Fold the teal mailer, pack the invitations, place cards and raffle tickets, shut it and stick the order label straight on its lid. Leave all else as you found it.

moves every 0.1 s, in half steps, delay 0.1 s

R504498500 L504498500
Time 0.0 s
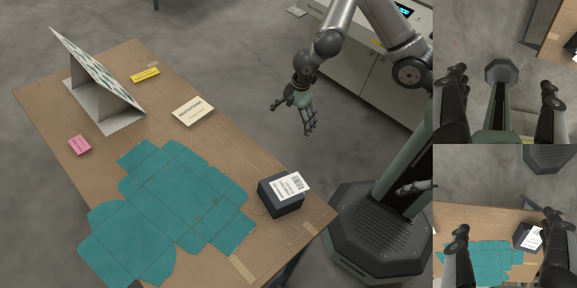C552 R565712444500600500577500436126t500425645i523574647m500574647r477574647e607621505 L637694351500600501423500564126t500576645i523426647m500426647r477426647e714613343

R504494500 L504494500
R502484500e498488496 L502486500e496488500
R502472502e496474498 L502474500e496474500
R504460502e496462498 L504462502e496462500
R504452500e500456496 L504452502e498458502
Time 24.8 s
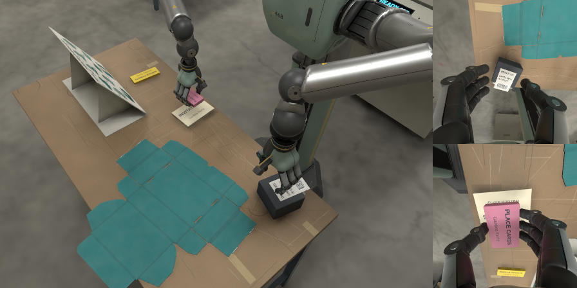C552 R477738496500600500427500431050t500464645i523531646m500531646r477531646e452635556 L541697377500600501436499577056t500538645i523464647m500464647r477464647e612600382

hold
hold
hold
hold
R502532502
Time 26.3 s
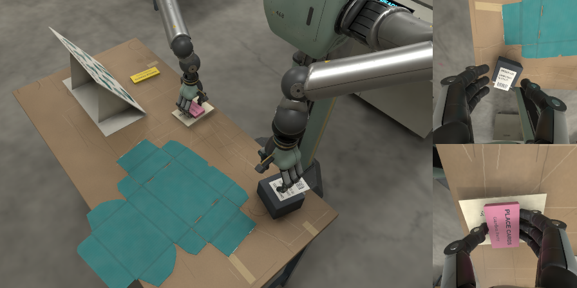C552 R478755496500600500427500431050t500464645i523531646m500531646r477531646e452644553 L542697378500600501436499577056t500538645i523464647m500464647r477464647e613600382

Rt500505500i500497500m500497500r500497500
Rt500499500i500501500m500501500r500501500
hold
Ri500501500m500501500r500501500
Rt500499500i500501500m500501500r500501500
Rt500497500i500503500m500503500r500503500
Rt500493500i500509500m500508500r500508500
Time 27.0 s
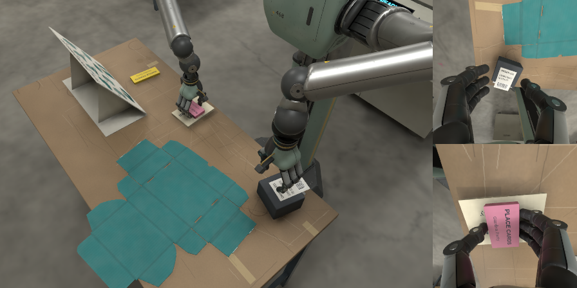C552 R478755496500600500427500431054t500461645i523533646m500533646r477533646e452644553 L542697378500600501436499577056t500538645i523464647m500464647r477464647e613600382

Rt500493500i500509500m500509500r500509500
Rt500496500i500507500m500507500r500507500
Rt500499500
hold
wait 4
R500482502
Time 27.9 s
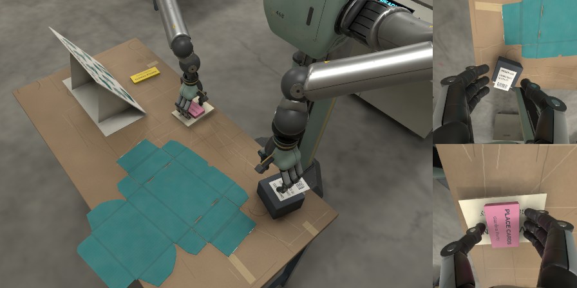C552 R478755496500600500427500431069t500455645i523542646m500542646r477542646e452644553 L542697378500600501436499577056t500538645i523464647m500464647r477464647e613600382

R500464502
R502456502
R502460502
R502476500
R500492500
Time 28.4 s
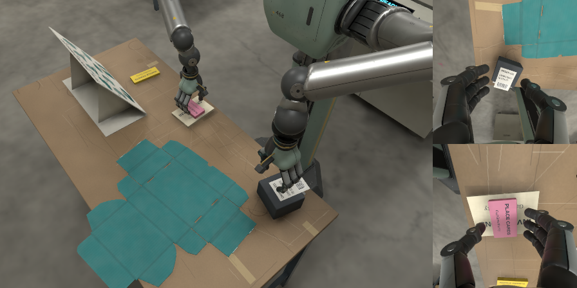C552 R478747496500600500427500431069t500455645i523542646m500542646r477542646e452640555 L542697378500600501436499577056t500538645i523464647m500464647r477464647e613600382

hold
R500498502
Ri500501500m500501500r500501500
Rt500491501i500510501m500510501r500510501
Rt500470497i500525499m500525499r500525499
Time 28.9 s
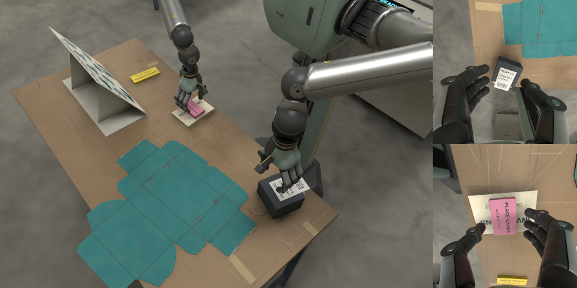C552 R477746496500600500427500431070t500455645i523543646m500543646r477543646e452640555 L542697378500600501436499577056t500538645i523464647m500464647r477464647e613600382

Rt500453488i500541492m500541492r500541492
Rt500453481i500548482m500548482r500548482
Ri500535483m500535483r500535483
Rt500482487i500519488m500519488r500519488
Rt500492493m500507495r500507495
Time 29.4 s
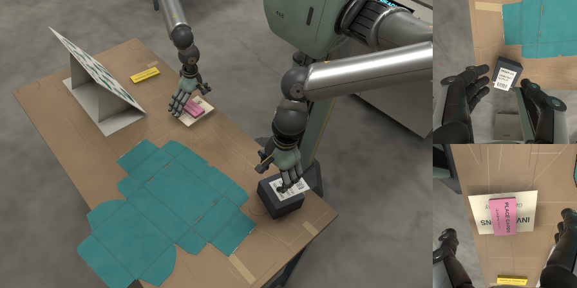C552 R477746496500600500427500431126t500406632i523595634m500595634r477595634e452640555 L542697378500600501436499577056t500538645i523464647m500464647r477464647e613600382

Rm500503498r500503498
R502500502t500498499i500499501m500499501r500499501
R502518502t500503503i500495503m500494504r500494504
R502544502t500505504i500494503
R502548504t500506505i500495503m500495503r500495503
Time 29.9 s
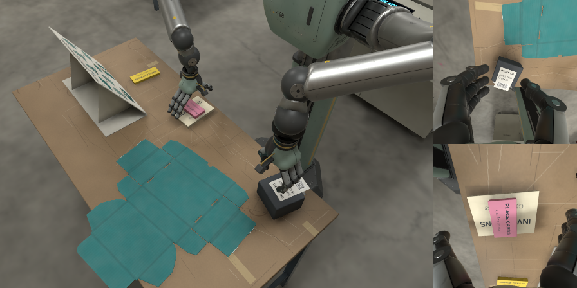C552 R478749496500600500427500431126t500400628i523598631m500598631r477598631e452641555 L542697378500600501436499577056t500538645i523464647m500464647r477464647e613600382

R502540502t500501501i500501500m500501500r500501500e501520488
R502530502t500504503i500499501m500499501r500499501e501512488
R502526502t500502502i500497502m500498501r500498501
R500526502t500502502m500496501r500496501
R502526502i500501500m500502499r500502499
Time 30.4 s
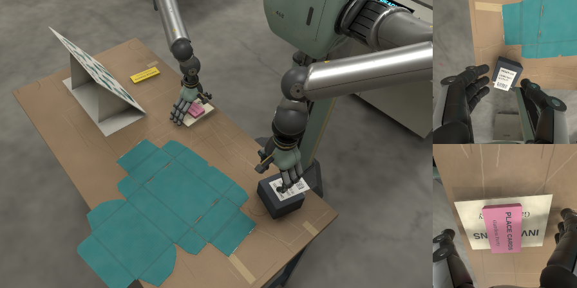C552 R478759496500600500427500431126t500405631i523595634m500595633r477595633e452646552 L542697378500600501436499577056t500538645i523464647m500464647r477464647e613600382

R500516500t500508505i500497502m500498501r500498501
R502506500t500501501i500499500m500498501r500498501
R502500502i500502498m500501499r500501499
Rt500501501i500501499m500501500r500501500
Rt500504503i500499501m500498501r500498501
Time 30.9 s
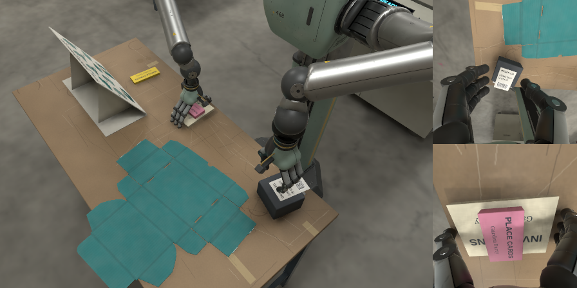C552 R478763496500600500427500431126t500406633i523595633m500595633r477595633e453649552 L542697378500600501436499577056t500538645i523464647m500464647r477464647e613600382

R500502502t500504502m500498501r500498501
R500506500t500503501
Rt500501500i500499500
R502506502
Rt500505504i500497502m500497502r500498502
Rt500507505r500496502
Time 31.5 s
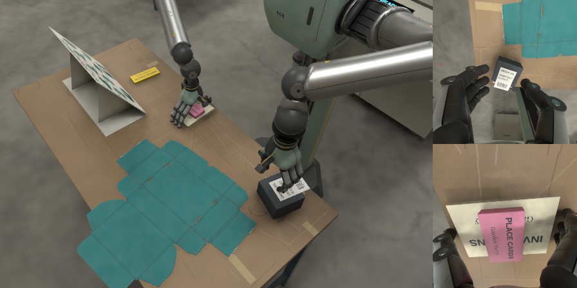C552 R478763496500600500427500431126t500406632i523594633m500594633r477594633e453649552 L542697378500600501436499577056t500538645i523464647m500464647r477464647e612600382

Rt500510507m500496503
R502504502t500515509i500494504m500494504r500494504
R500502502t500517510i500493505m500493505r500493505
R500502502t500517509i500493504m500493504
R500502502t500516508i500493504m500493504r500493504
R500502502t500517508i500491504m500491504r500491504
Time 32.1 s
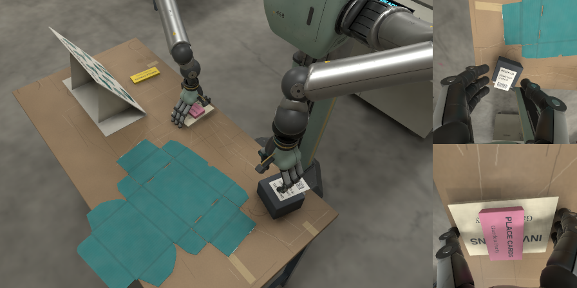C552 R478762496500600500427501431126t500413637i523591636m500590636r477590636e453649552 L542697378500600501436499577056t500538645i523464647m500464647r477464647e612600382

R500502502
R500502502i500494503m500494503
R500502502t500513506r500496502
R500500500
R498500500t500512505i500496502m500496502r500496502
Rt500512505i500495503m500495503r500495503
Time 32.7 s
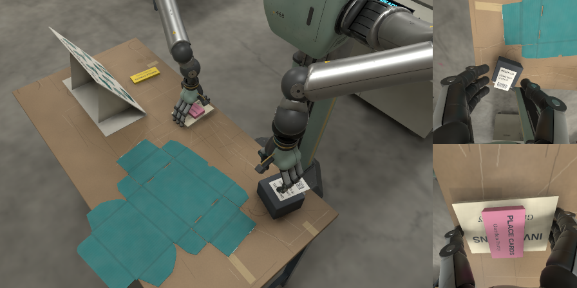C552 R478761496501600501427501431126t500420641i523584639m500584639r477584639e453648552 L542697378500600501436499577056t500538645i523464647m500464647r477464647e612600382

R500500502
R500500502
Rt500513506m500495503r500495503
hold
R500488502t500514506i500495503m500494503r500494503
R498472502i500494503m500493503r500493503
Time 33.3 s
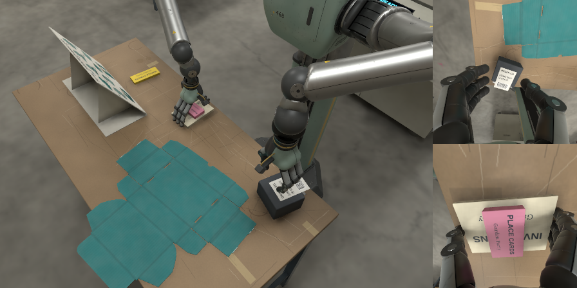C552 R478761496501600501427501431126t500420642i523584640m500584640r477584640e453648552 L542697378500600501436499577056t500538645i523464647m500464647r477464647e613600382

R489452513t500514505i500492504m500492504r500492504
R476436530e499458544
R459450553e502460570
R442478570e509476586
R433494580e518488591 Le494502498
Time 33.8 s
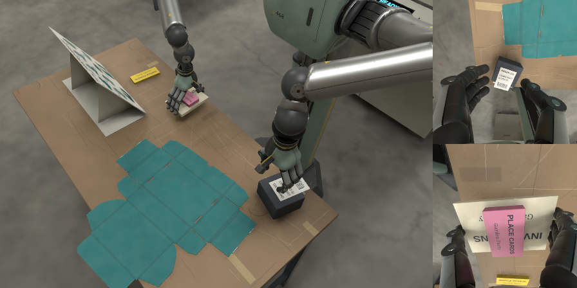C552 R471749504500600500427500431126t500421642i523584640m500584640r477584640e452640562 L542697378500600501436499577056t500538645i523464647m500464647r477464647e613600382

R431498580e521492585
R433498578
R433498580
R431498580
R433498580
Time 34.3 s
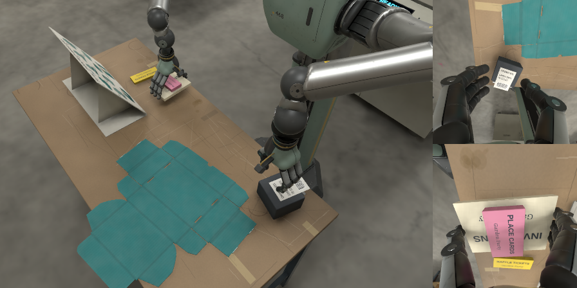C552 R452749526500600500427500431126t500421642i523584640m500584640r477584640e459638587 L542697378500600501436499577056t500538645i523464647m500464647r477464647e613601382

R431498580
R433498578
R433496578
R433496578
R433498578
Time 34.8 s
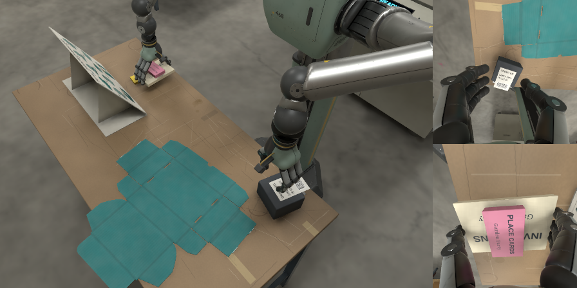C552 R432749549500600500427500431126t500421642i523584640m500584640r477583640e466639601 L542697378500600501436499577056t500538645i523464647m500464647r477464647e613601382

R433498580
R433496578
R433496578
R437504576
R444514568
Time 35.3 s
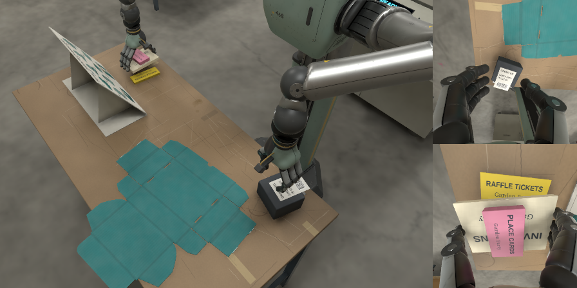C552 R413749571500600500427500431126t500421642i523584640m500584640r477584640e468640603 L542697378500600501436499577056t500538645i523464647m500464647r477464647e613601382

R463530544
R483548521e478512465
R498546504
R504528498
R506514500
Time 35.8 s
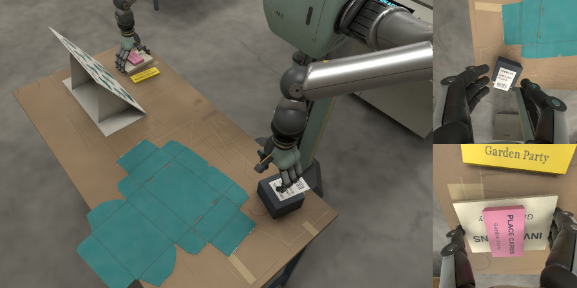C552 R406760579500600500428500431126t500420642i523584640m500584640r477583640e464642597 L542697378500600501436500577056t500538645i523464647m500464647r477464647e613601382

hold
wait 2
Rt500509504i500496502m500496502r500495502
Rt500502501i500499501m500499501r500499501
R504500502t500499500i500501500m500501500r500501500
R504498502i500501499m500501499r500501499
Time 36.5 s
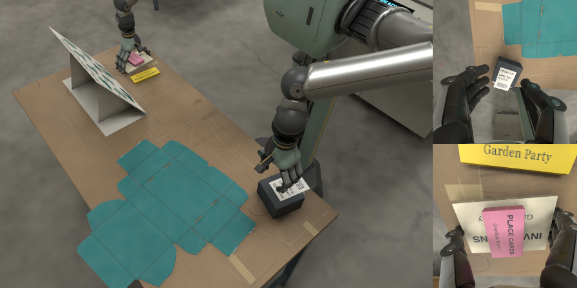C552 R406760579500600500428500431126t500419641i523584640m500584640r477584640e464643596 L542697378500600501436499577056t500538645i523464647m500464647r477464647e613601382

Rt500500499r500501499
Rt500500499i500501499m500501499r500501499
Rt500497497i500504497m500504497r500504497
R504498500t500491494i500506496m500506496r500505496
Rt500489494m500504497
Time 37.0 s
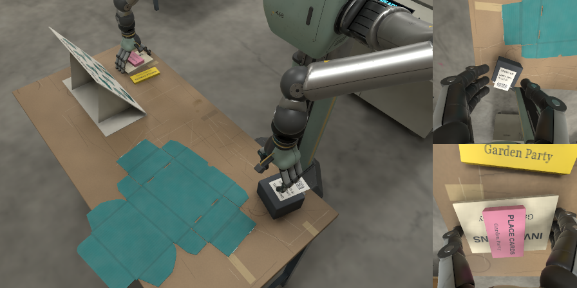C552 R406761579500600500427500431126t500417639i523587638m500587638r477587638e464643596 L542697378500600501436500577056t500538645i523464647m500464647r477464647e613601382

Rt500493496i500502499r500502499
R504496498
R504496496
hold
hold
